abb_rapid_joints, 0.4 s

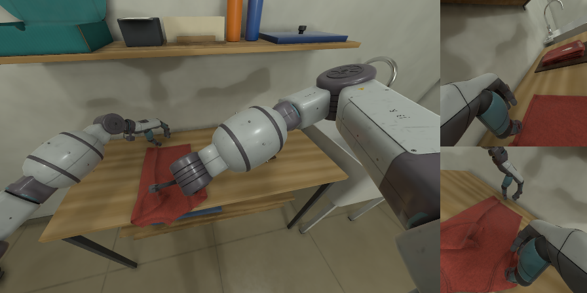R joints 119 32 -111 132 -139 86 -68, 563 1 81, 0 1 -100, 100 -6 0, 42, tips 21 27 153, 30 89 155, 6 90 154. L joints 83 38 -55 83 81 -47 -21, 879 108 90, 15 -25 -96, -62 73 -28, 38, tips 21 -28 153, 30 -87 155, 6 -87 154. Torso joints 434. Base. Camera 217 -22 593, 71 -20 -68, -27 -96 0
T_ROB_R: MoveAbsJ [119.1,31.8,-111.4,131.9,-138.9,85.7,-68.0], vmax, fine, tool0;
T_ROB_R: g_MoveTo 42.3;
T_ROB_R: Set_thumb [21.4,26.6,153.2];
T_ROB_R: Set_index [29.9,89.0,154.7];
T_ROB_R: Set_middle [5.7,89.6,154.2];
T_ROB_L: MoveAbsJ [82.9,37.9,-54.6,82.6,81.5,-47.2,-21.2], vmax, fine, tool0;
T_ROB_L: g_MoveTo 38.0;
T_ROB_L: Set_thumb [21.2,-28.5,153.3];
T_ROB_L: Set_index [29.9,-86.9,154.5];
T_ROB_L: Set_middle [6.1,-86.8,154.2];
Set_torso [434.0];
Set_base [0.0,0.0,0.0];

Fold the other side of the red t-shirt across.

T_ROB_R: MoveAbsJ [119.1,31.8,-111.4,131.9,-138.8,85.8,-68.0], vmax, fine, tool0;
T_ROB_R: Set_thumb [21.2,26.1,153.0];
T_ROB_R: Set_index [29.8,88.9,154.7];
T_ROB_R: Set_middle [5.7,89.8,154.3];
T_ROB_L: MoveAbsJ [83.9,37.9,-58.1,89.1,58.9,-47.7,9.5], vmax, fine, tool0;
T_ROB_L: g_MoveTo 38.4;
T_ROB_L: Set_thumb [21.0,-28.3,153.3];
T_ROB_L: Set_index [29.9,-86.3,154.5];
T_ROB_L: Set_middle [6.1,-86.2,154.1];
Set_base [0.0,-0.2,0.0];
